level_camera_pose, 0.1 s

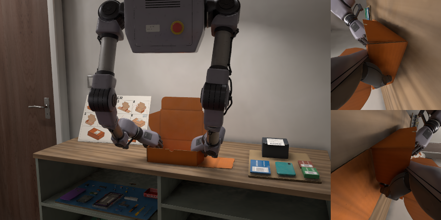R 179 476 1493, 33 63 71, -94 12 33, 0, tips 16 37 124, 21 50 125, 5 51 124, -11 51 122, -28 48 109. L -60 465 1561, 17 64 75, -96 -6 27, 4, tips 19 -41 124, 22 -60 124, 5 -60 124, -12 -59 122, -31 -60 109. Base. Camera 498, 0 17 99, 100 1 0
R545619623533563571406512533000t500500500i500500500m500500500r500500500l500500500 L485616640517564575404494527004t500500500i500500500m500500500r500500500l500500500 B500500500

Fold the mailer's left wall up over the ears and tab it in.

R544619623532562571406511533000t503529486i498485492m500493497r500495498l500499500 L485617640519565574404496528000t499476488i499510497m500506498r500504499
